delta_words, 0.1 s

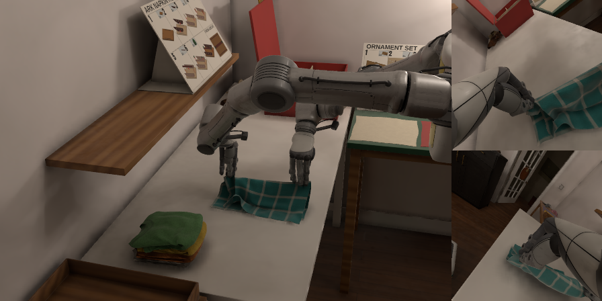R 207 795 1363, -7 98 -19, -32 -20 -93, 0, tips 17 39 135, 25 51 135, 9 55 137, -11 51 131. L -17 795 1432, -2 99 -11, -23 -12 -97, 0, tips 18 -45 134, 25 -55 135, 8 -54 137, -11 -51 132. Base. Camera 888, -2 45 89, 100 4 0

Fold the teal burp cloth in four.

R right 6 down 15 away 21 tipnear 2 tipleft 1 open 1t506544477i493478488m496484491r500499500 L right 7 down 14 away 21 tipnear 2 tipleft 1t505461477i495522489m496516491r500499500
